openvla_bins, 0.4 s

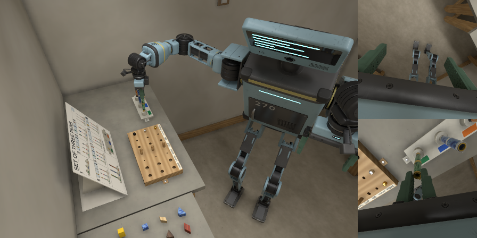R -199 -130 1366, 2 73 68, -1 -68 73, 15. L 408 110 712, 2 73 68, -85 -35 39, 110. Base. Camera 988, -2 -73 -68

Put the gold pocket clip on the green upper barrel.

124 126 129 128 128 128 27 128 128 128 128 128 128 255 128 128 128
